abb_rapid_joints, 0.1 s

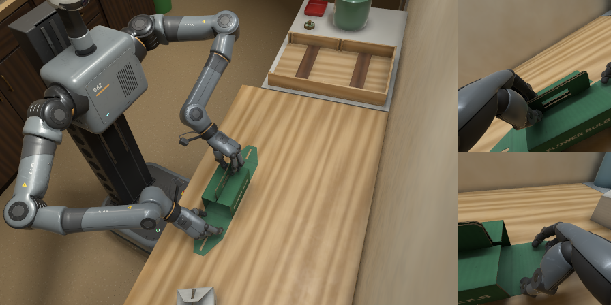R joints 22 65 -36 106 -132 42 -102, 563 -164 773, 14 56 -82, 93 -35 -7, 41, tips 18 8 122, 27 87 122, 6 44 75, -13 40 67. L joints 81 51 -98 123 27 -72 120, 544 4 852, 17 -15 -97, -98 -14 -15, 4, tips 16 -36 123, 24 -57 125, 6 -58 123, -13 -41 62. Torso joints 564. Base. Camera 1004 -582 1859, -39 50 -78, 85 52 -9
T_ROB_R: MoveAbsJ [22.4,64.8,-35.9,105.7,-132.4,41.5,-102.4], vmax, fine, tool0;
T_ROB_R: g_MoveTo 40.6;
T_ROB_R: Set_thumb [17.6,8.2,121.6];
T_ROB_R: Set_index [27.3,86.6,121.8];
T_ROB_R: Set_middle [5.6,43.9,75.4];
T_ROB_R: Set_ring [-13.1,40.5,67.1];
T_ROB_L: MoveAbsJ [80.9,51.4,-97.7,123.3,27.0,-72.1,119.8], vmax, fine, tool0;
T_ROB_L: g_MoveTo 4.3;
T_ROB_L: Set_thumb [15.6,-36.4,123.3];
T_ROB_L: Set_index [24.3,-56.6,124.7];
T_ROB_L: Set_middle [5.6,-58.0,123.4];
T_ROB_L: Set_ring [-13.2,-40.7,62.5];
Set_torso [563.7];
Set_base [0.0,0.0,0.0];

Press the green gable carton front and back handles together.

T_ROB_R: MoveAbsJ [22.5,65.7,-35.2,107.2,-133.3,42.7,-101.5], vmax, fine, tool0;
T_ROB_R: g_MoveTo 28.7;
T_ROB_R: Set_thumb [16.6,16.2,107.6];
T_ROB_R: Set_index [26.3,75.6,108.8];
T_ROB_R: Set_middle [5.6,43.8,75.8];
T_ROB_R: Set_ring [-13.1,40.6,67.1];
T_ROB_L: MoveAbsJ [80.8,51.2,-97.8,123.2,26.8,-72.0,119.9], vmax, fine, tool0;
T_ROB_L: g_MoveTo 0.4;
T_ROB_L: Set_thumb [18.6,-48.4,119.3];
T_ROB_L: Set_index [23.4,-49.6,122.7];
T_ROB_L: Set_middle [5.6,-54.0,121.4];
T_ROB_L: Set_ring [-13.2,-41.7,60.5];
